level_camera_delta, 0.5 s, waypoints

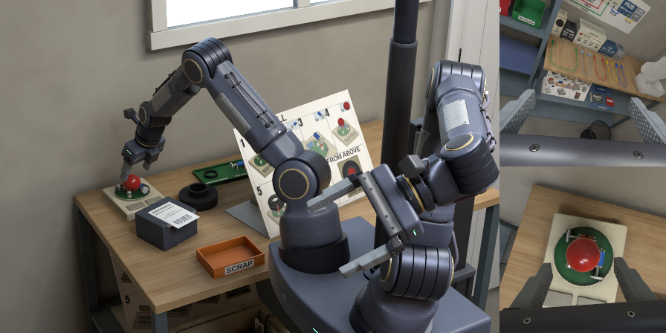R -317 1071 2027, -32 90 29, 65 -1 76, 72. L 118 653 1031, -88 45 -14, -34 -40 85, 110. Base. Camera 1172, 0 46 89, 100 0 0

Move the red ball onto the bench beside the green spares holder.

R487540514 L500500500500500500500 B500500500
